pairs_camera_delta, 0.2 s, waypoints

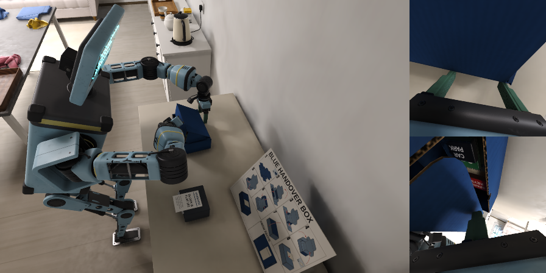R -149 -75 1224, 14 -26 95, -78 56 27, 0. L -12 -118 1332, -6 73 69, -30 -67 68, 90. Base. Camera 997, 3 -66 -75

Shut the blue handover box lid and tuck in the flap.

R: position x=+0 y=+7 z=+7 rotation rx=-3.5 ry=-8.0 rz=+7.6 grip=+1 | L: position x=-1 y=+1 z=+0 rotation rx=-0.2 ry=+0.0 rz=+1.0 | base forward=-1 left=+0 turn_left=+0.0
